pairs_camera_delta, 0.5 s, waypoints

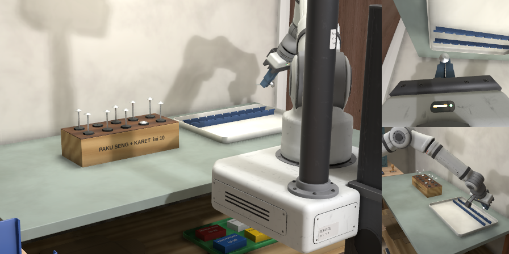R 241 -143 2060, -44 67 60, -66 21 -72, 2. Base. Camera 506, 0 -97 -26

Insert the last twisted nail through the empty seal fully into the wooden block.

position x=-30 y=-60 z=-48 rotation rx=-6.4 ry=-15.3 rz=-13.9 grip=-2 | base forward=+0 left=+0 turn_left=+0.0
